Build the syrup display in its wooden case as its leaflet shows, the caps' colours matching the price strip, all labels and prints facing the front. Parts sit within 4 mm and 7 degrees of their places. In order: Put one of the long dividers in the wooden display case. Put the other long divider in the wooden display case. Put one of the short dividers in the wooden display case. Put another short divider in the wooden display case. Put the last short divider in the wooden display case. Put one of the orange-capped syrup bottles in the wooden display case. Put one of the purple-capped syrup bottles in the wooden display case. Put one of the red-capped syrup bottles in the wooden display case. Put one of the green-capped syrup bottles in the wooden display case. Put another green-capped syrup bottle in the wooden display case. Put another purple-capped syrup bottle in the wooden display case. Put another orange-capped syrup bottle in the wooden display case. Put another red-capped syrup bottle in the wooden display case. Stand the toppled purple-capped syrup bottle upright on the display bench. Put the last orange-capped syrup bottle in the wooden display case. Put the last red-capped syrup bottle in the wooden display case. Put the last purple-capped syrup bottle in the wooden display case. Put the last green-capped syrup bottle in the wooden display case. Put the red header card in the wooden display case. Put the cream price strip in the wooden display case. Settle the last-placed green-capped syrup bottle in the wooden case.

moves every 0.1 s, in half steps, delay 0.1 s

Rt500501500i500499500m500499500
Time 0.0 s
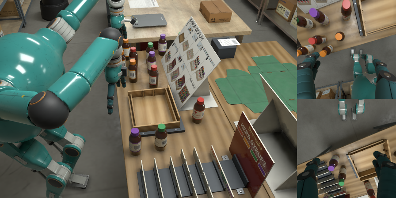C542 R470660432500600500518500598126t500425646i512574647m488574647e439613365 L465656518500600500482500402126t500575645i512426647m488426647e438613586

R502502493500504500500t500509500i500491500m500491500
R505506483500508500500t500512500i500488500m500488500
R509512465500518500500t500511499i500489499m500489499
R513520447499526498500t500508499i500490499m500490499
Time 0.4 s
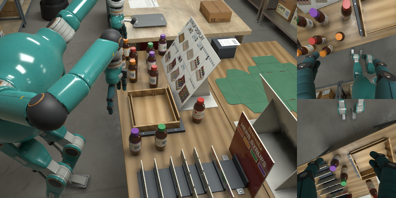C542 R470661429500600500522500598111t500435646i512563647m488563647e438613364 L465656519500600500482500402126t500575645i512426647m488426647e438613586

R515524435499532498500t500506500i500489500m500489500
R516524431501536497500t500506500i500488500m500488500
R518524430501536497500t500506500i500488500m500488500
R517524428499536498500t500507500i500488500m500488500e465510461
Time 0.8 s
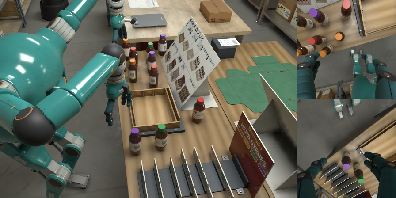C542 R474666415501600500546499589089t500444646i512550647m488550647e433617355 L465656518500600500482500402126t500575645i512426647m488426647e438613586

R517526428499536498500t500508500i500488500m500488500e465506466
R518526430501536497500t500509500i500488500m500488500
R518526430501536497500t500509500i500488500m500488500
R518524430499536498500t500509500i500488500m500488500
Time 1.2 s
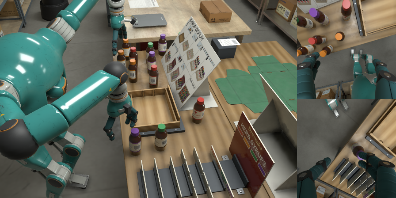C542 R477672400503600500568498574065t500453646i512535647m488535647e425619347 L465656519500600500482500402126t500575645i512426647m488426647e438613586

R518524430499536498500t500509500i500488500m500488500
R518524430501536497500t500512500i500488500m500488500
R515524429501534497500t500512500i500489500m500489500
R517526428501534497500t500512500i500495500m500495500
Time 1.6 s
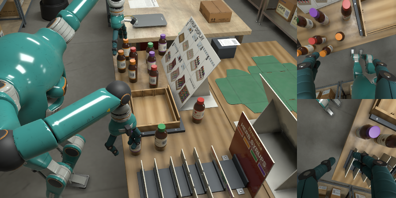C542 R481677385504600500585497553038t500466646i512521647m488521647e419623342 L465656519500600500482500402126t500575645i512426647m488426647e438613586

R518526430501536497500t500512500i500496500m500496500
R518524430501536497500t500512500
R518524430501536497500t500504499i500494499m500494499e484504491
R517524428501536497500t500514494i500487495m500487495
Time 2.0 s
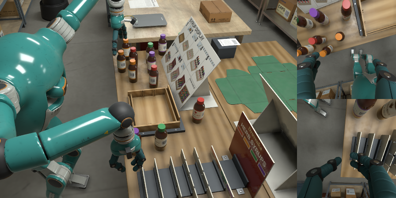C542 R485684367505600499597495525017t500481646i512515647m488515647e414626338 L465656518500600500482500402126t500575645i512426647m488426647e438613586

R518524430501536497500t500505499i500497499m500497499
R516526431501536497500t500512496i500494497m500494497
R516526431501534497500t500496503i500507503m500507503
R516524433501534497500
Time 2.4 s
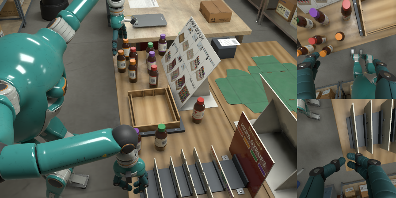C542 R489688354507600499600493502000t500491642i512508644m488508644e413627337 L465656518500600500482500402126t500575645i512426647m488426647e438613586

R515520446501528497500
R510514462501520497500
R505506479499510498500i500501500m500501500
hold
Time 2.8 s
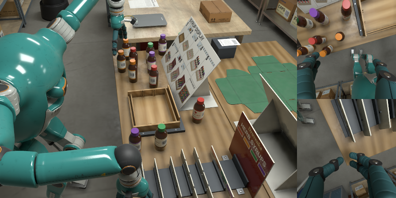C542 R491692343508600499598492483013t500484645i512515647m488515647e413630336 L465656518500600500482500402126t500575645i512426647m488426647e438613586

hold
R500500500500500500500
B502499505
B507498518
B515496535
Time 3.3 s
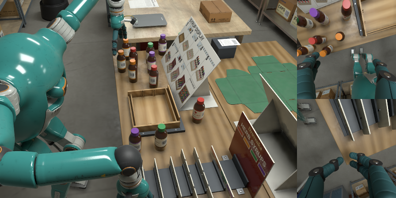C542 R492692343508600499598492483014t500484645i512515647m488515647e413630336 L465656519500600500483500402126t500575645i512426647m488426647e437613586

B522494550
B526493560
B528492565
R498500501 B528492566
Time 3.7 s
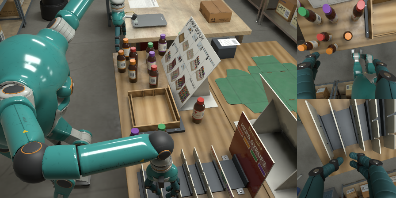C542 R516692358508600500600492497014t500484645i512515647m488515647e439630340 L466656528500600500496500400126t500575645i512426647m488426647e429613591

B525493561
B521495550
R498498501 B515496536
B508498518
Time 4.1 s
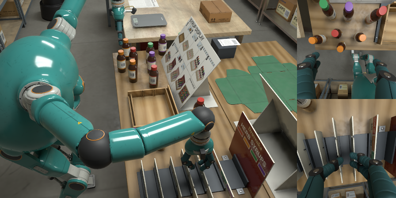C542 R544692383508600501599492515014t500484645i512515647m488515647e472630351 L464656541500600500514500401126t500575645i512426647m488426647e416613596

hold
hold
hold
hold
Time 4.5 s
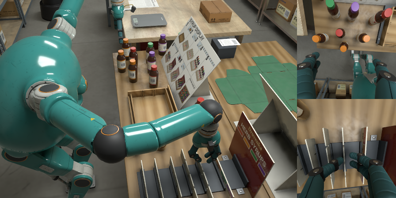C542 R548692387508600501598492518014t500484645i512515647m488515647e477630353 L463656543500600500517500402126t500575645i512426647m488426647e414613596

hold
hold
hold
R497520499
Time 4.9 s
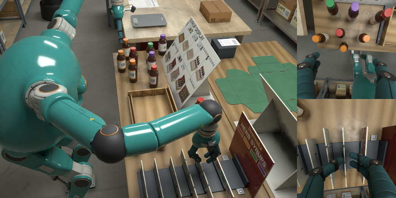C542 R548692387508600502598492518014t500484645i512515647m488515647e477630353 L463656543500600500517500402126t500575645i512426647m488426647e414613596

R495540498
R495542498
R497534499500502500500t500504500i500496500m500496500
R500524500t500505500i500495500m500495500
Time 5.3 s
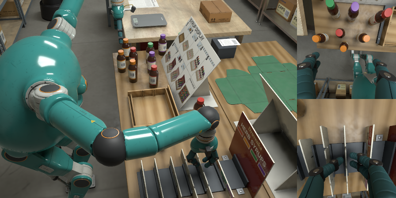C542 R548699387508600501598492518014t500484645i512515647m488515647e477632353 L463656543500600500517500402126t500575645i512426647m488426647e414613596

R500514500t500505500i500495500m500495500
R500506500t500505500i500495500m500495500
Rt500505500i500495500m500495500
R500500500t500505500i500494500m500494500
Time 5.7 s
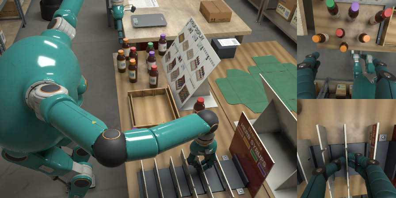C542 R548702387508600501598492517002t500490646i512509647m488509647e477633353 L463656543500600500517500402126t500575645i512426647m488426647e414613596

Rt500503499i500498499m500498499
Rt500507496i500495497m500495497
Rt500511493i500492495m500492495
R500498500t500511494
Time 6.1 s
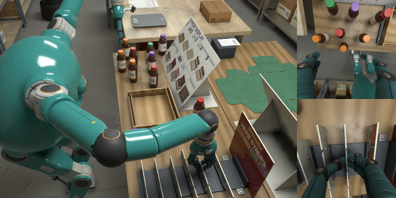C542 R548702387508600501598492517000t500492645i512507646m488508646e477633353 L463656543500600500517500402126t500575645i512426647m488426647e414613596

R500484500t500511495i500491496m500491496
R499464503
R494442513
R489428527
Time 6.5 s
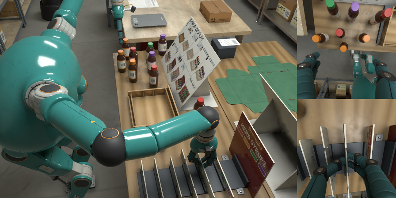C542 R547697387508600501598492517000t500492645i512507646m488507646e477632352 L463656543500600500517500402126t500575645i512426647m488426647e414613596

R477436555
R464454578e505476513
R458464591503498501500e511476519
R459466593
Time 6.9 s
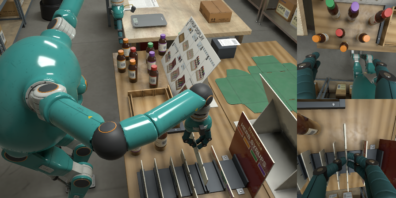C542 R542684400508600502598492517000t500492645i512507646m488507646e477628354 L463656543500600500517500402126t500575645i512426647m488426647e414613596

R459470593
R458474596
R458486598503500501500
R456498596e528490543
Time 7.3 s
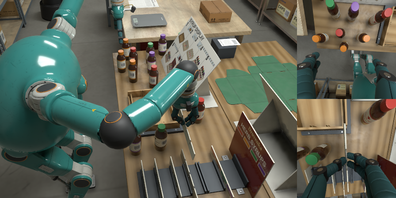C542 R531678424508600503598492518000t500492645i512507646m488507646e482624362 L463656543500600500517500402126t500575645i512426647m488426647e414613596

R456504596e527486548
R456504598503500501500
R458506598
R458506598
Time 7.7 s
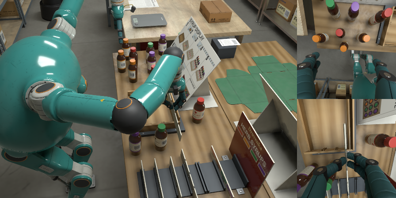C542 R523679442507600504598492517000t500492645i512507646m488507646e487622370 L463656543500600500517500402126t500575645i512426647m488426647e414613596

R458506596
R458506596503500501500e525494572
R460514591e520494569
R466522578
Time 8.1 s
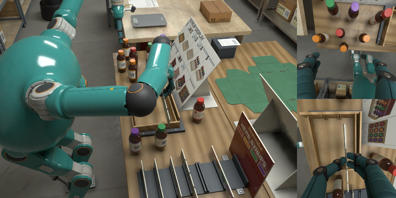C542 R514681463507600505598492517000t500492645i512507646m488507646e494622385 L463656543500600500517500402126t500575645i512426647m488426647e414613596

R479530548502500499500
R490530520
R496522506
hold
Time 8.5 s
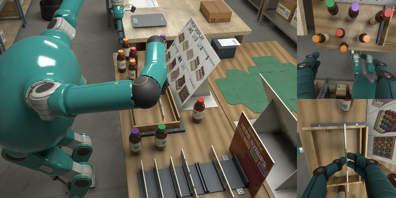C542 R510687472507600505598492517000t500492645i512507646m488507646e496623395 L463656543500600500517500402126t500575645i512426647m488426647e414613596

hold
hold
R501506497486502496500
R501514496472504493500
R499514498478502493500
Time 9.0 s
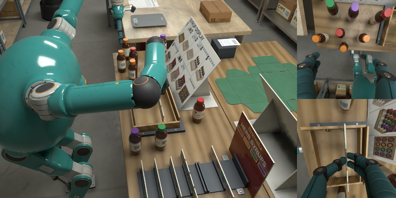C542 R510688472508600502598492517000t500492645i512507646m488507646e497623397 L463656543500600500517500402126t500575645i512426647m488426647e414613596

R500512500
R501514497
R501516497
R501514496
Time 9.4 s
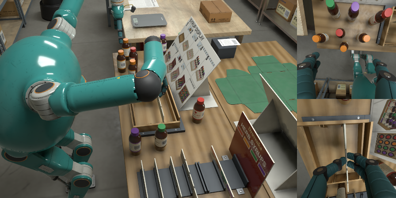C542 R510690471511599493598490517000t500492645i512507646m488507646e498623402 L463656543500600500517500402126t500575645i512426647m488426647e414613596

R501512491
R502512493498500501500
R501520497496500499500
R501532497493500498500
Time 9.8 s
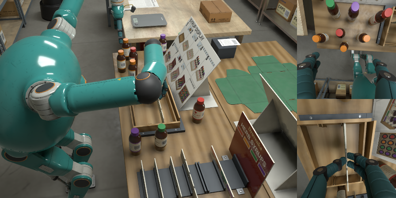C542 R510693471511599492598490517000t500492645i512507646m488507646e498625402 L463656543500600500517500402126t500575645i512426647m488426647e414613596

R501540497
R501540497496500499500
R502536493496502499500e503510508
R502524495
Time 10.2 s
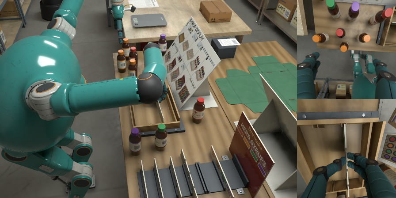C542 R510701471512599488598490518000t500492645i512507646m488508646e499628405 L463656543500600500517500402126t500575645i512426647m488426647e414613596

R501512497498500501500
hold
hold
R501494497
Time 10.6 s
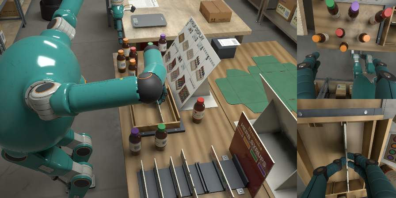C542 R510701471512599488598490517000t500493645i512507646m488508646e499628406 L463656543500600500517500402126t500575645i512426647m488426647e414613596

R501472497
R501442497
R499426498
R499446496504500499500
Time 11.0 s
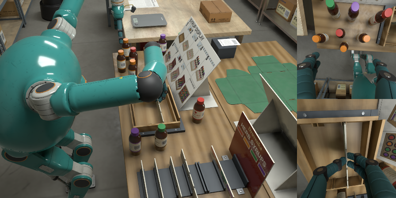C542 R510693471512599488598490517000t500492645i512507646m488508646e498623404 L463656543500600500517500402126t500575645i512426647m488426647e414613596

R499478496506500498500
hold
hold
hold
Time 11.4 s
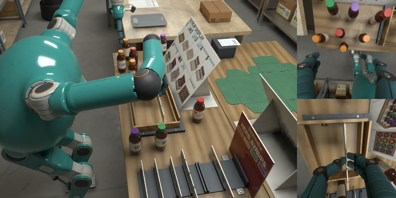C542 R510688471513599490598489517000t500492645i512507646m488507646e497622402 L463656543500600500517500402126t500575645i512426647m488426647e414613596

R502508499
R502516499501500502500
R502520499
R502518499
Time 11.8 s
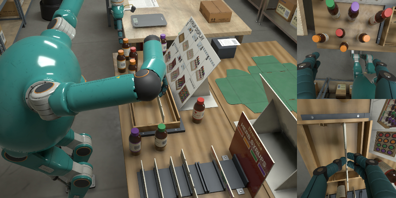C542 R510690471512599491598489517000t500492645i512507646m488507646e497623402 L463656543500600500517500402126t500575645i512426647m488426647e414613596

R500516494
R501512491
R501512496498500501500e500500500
R500520500e501500508
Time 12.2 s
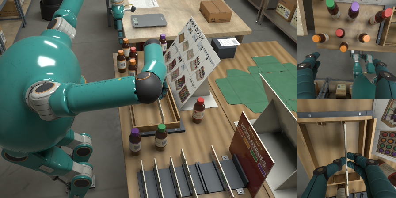C542 R510693469512599490598490517000t500492645i512508646m488507646e498624402 L463656543500600500517500402126t500575645i512426647m488426647e414613596

R499530504496500499500e503508516
R499538504
R499538503497500499500
R499538503497500499500
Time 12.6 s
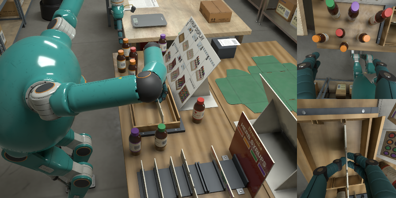C542 R510698470513598488598490517000t500493645i512508646m488507646e498626404 L463656543500600500517500402126t500575645i512426647m488426647e414613596

R501534502
hold
R499518498
hold
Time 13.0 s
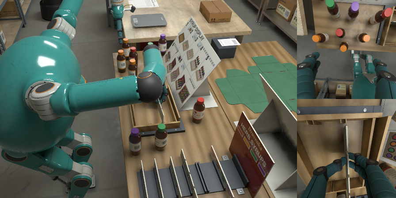C542 R510701470514598486598489517000t500494644i512508646m488508646e499627406 L463656543500600500517500402126t500575645i512426647m488426647e414613596

R500516500499500503500
R502502499
R500486500501500502500
R500474500507500502500
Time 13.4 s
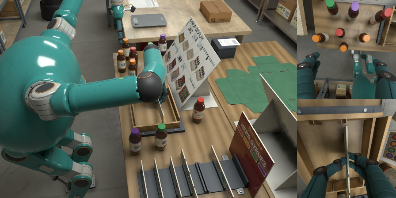C542 R510700470513598486598489517000t500493644i512508646m488508646e499627406 L463656543500600500517500402126t500575645i512426647m488426647e414613596

R499468498514500504500
R499472498517498507500
R500476500519498506500
R499478503519498506500
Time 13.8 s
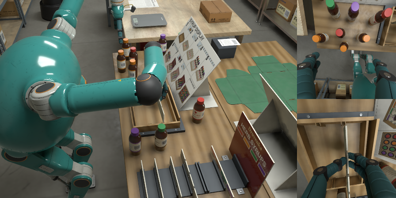C542 R510694471510599496598491517000t500493644i512508647m488508647e498626398 L463656543500600500517500402126t500575645i512426647m488426647e414613596

R499478504517498505500
R498482507514500504500
R498488507511500502500
R499494504507500502500
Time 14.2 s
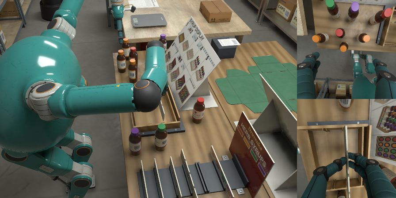C542 R510690472507599508598492517000t500493644i512508647m488508647e497626393 L463656543500600500517500402126t500575645i512426647m488426647e414613596

hold
R500500500
hold
hold
R498506501500500494500
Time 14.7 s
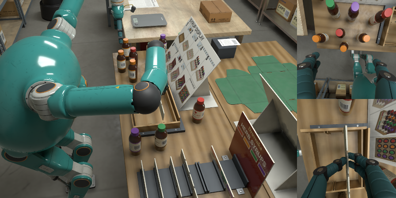C542 R510689472506599510598492516000t500493644i512508647m488508647e497626393 L463656543500600500517500402126t500575645i512426647m488426647e414613596

R498510501502500489500
R498510501
R498510501
R500514500e500500500
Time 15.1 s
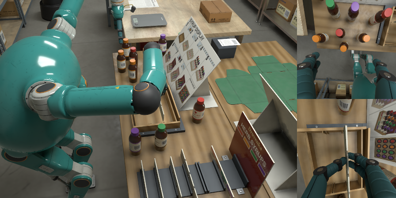C542 R509691473511599511598487516000t500493644i512508647m488508647e497627392 L463656543500600500517500402126t500575645i512426647m488426647e414613596

R500516500
R501512496
R502510493
R500514494497500499500
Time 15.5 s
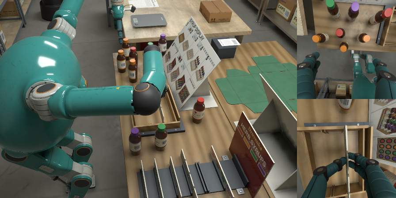C542 R509694472511599511598487516000t500493644i512508647m488508647e497627392 L463656543500600500517500402126t500575645i512426647m488426647e414613596

R499520498
R501530502496500499500
R501538502496500499500
R501538502496500499500
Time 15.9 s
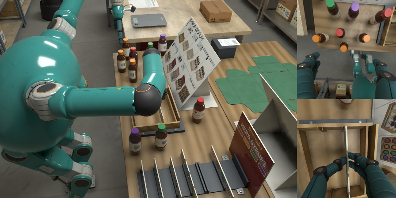C542 R509699472512599509598487517000t500493644i512508647m488508647e498629393 L463656543500600500517500402126t500575645i512426647m488426647e414613596

R499532503
R499518503497500499500
hold
hold
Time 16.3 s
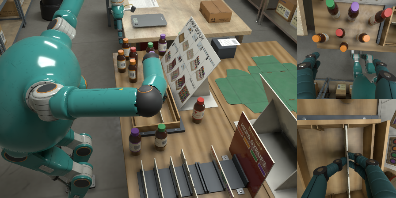C542 R509704472513599507598486517000t500493644i512508647m488508646e499632395 L463656543500600500517500402126t500575645i512426647m488426647e414613596

hold
R500504500t500505498i500495498m500495498
R500502500t500500501i500499500m500499500
Rt500498500i500501500m500501500
R500500500t500497500i500503500m500503500
R500486500t500496500i500504500m500504500
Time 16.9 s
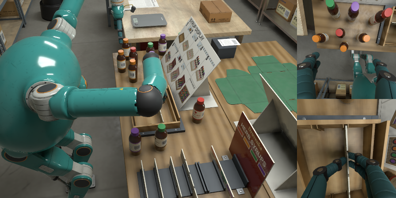C542 R509704472513599507598486517001t500491645i512510647m488510647e499632395 L463656543500600500517500402126t500575645i512426647m488426647e414613596

R500462500t500494500i500505500m500505500
R501432497e490460495
R502414489e484448484
R511422460t500498501
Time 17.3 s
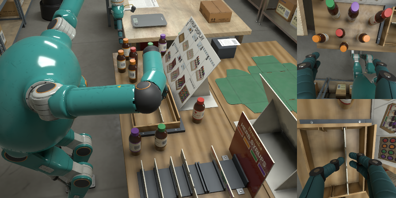C542 R510693472513599507598486517011t500486645i512514647m488514647e498628394 L463656543500600500517500402126t500575645i512426647m488426647e414613596

R521444429499500503500
R529460409
R530470400499500503500
R530474398496500501500
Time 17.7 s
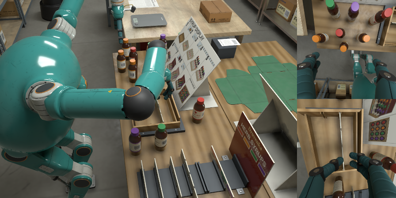C542 R515681453511599506598488517014t500484646i512515647m488515647e490622377 L463656543500600500517500402126t500575645i512426647m488426647e414613596

R530474398496500501500e460494429
R532472398e455490433
R531472396498500501500
R531482396496500501500
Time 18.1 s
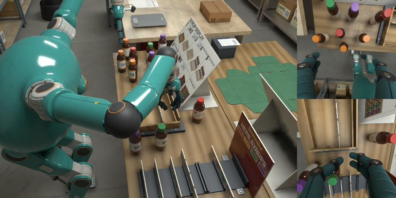C542 R521676434511599505598489517014t500484646i512515647m488515647e483621365 L463656543500600500517500402126t500575645i512426647m488426647e414613596

R532492398
R532512398497502503500
R530528400
R530538400
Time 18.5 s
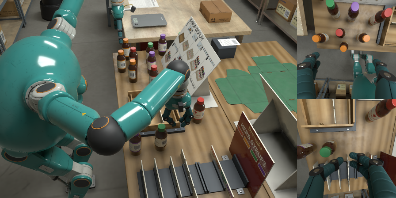C542 R527676411509600503598491517014t500484646i512515647m488515647e475623354 L463656543500600500517500402126t500575645i512426647m488426647e414613596

R529540403498500501500
R527544410496500501500e475508477
R525548421
R516546450
